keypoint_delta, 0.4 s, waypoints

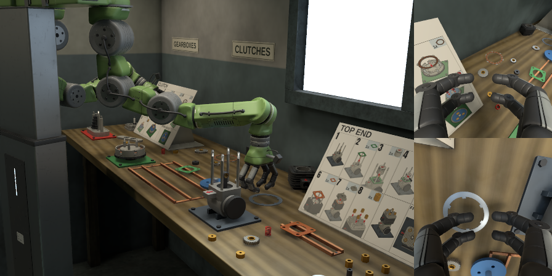R 169 505 1408, 0 100 0, -76 0 -64, 28, tips 18 -22 130, 18 22 131, -18 22 130, -18 -22 130. L -161 348 2042, 79 59 -14, -17 -1 -99, 28, tips 19 22 131, 18 -22 131, -18 -23 130, -18 22 131. Base. Camera 548, 0 23 97, 100 -1 0

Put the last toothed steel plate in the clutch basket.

R497547503498501495505501501t500501500i500500500m500500500r500501500 L500500500499500496500500505t500500500i500500501m500500500r500500500 B500500500
